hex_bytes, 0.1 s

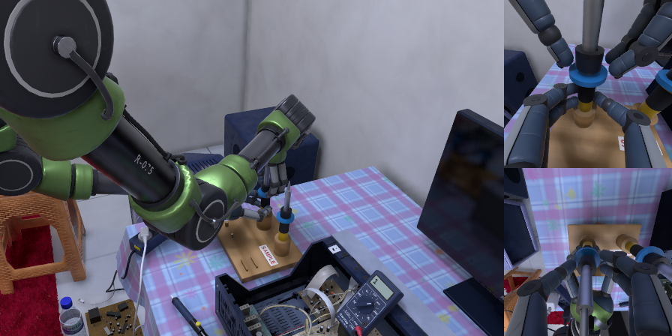R 69 648 862, 0 100 0, 49 0 -87, 34, tips 0 -26 146, 12 25 147, -12 25 147. L 65 709 857, 84 34 43, 46 0 -89, 16, tips 0 14 144, 12 -19 147, -12 -20 146. Base. Camera 800, 3 57 82, 100 -5 0

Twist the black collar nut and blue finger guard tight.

7FC7F07FF7E480C700BE780080E8018007F1801800800800800800800800800800FCC800800800800800800800800800800800800
